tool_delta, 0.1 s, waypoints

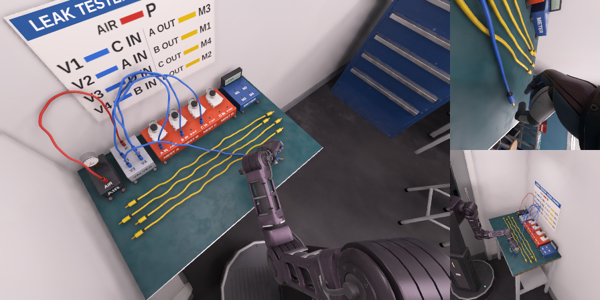R 222 690 326, 67 74 -4, 5 1 100, 10, tips 14 24 90, 15 55 91, 6 36 62, -8 34 56, -18 32 50. Base. Camera 1525, 3 89 45, 100 -4 0

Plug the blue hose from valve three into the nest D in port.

R520500528500499500499t500500500i500499500m500500500r500500500l500500499 B500500500
